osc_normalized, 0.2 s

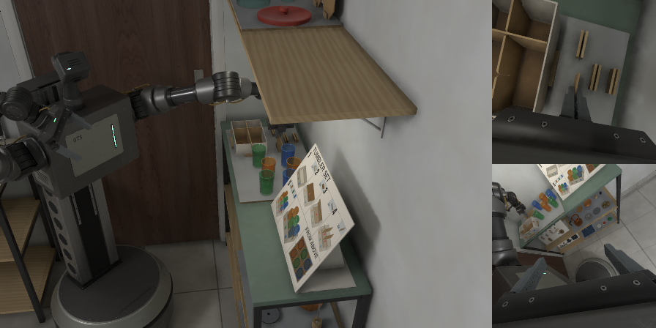R 291 -134 1203, 36 58 -73, 55 -77 -34, 110. L 429 702 886, -28 26 -92, 68 73 0, 2. Base. Camera 1446 -754 1964, -52 63 -57, 77 64 0

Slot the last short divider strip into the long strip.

[0.000, 0.000, 0.000, 0.000, 0.000, 0.000, -1.00, -0.004, -0.005, 0.202, 0.000, 0.000, 0.000, 1.00, 0.000, 0.000, 0.000]
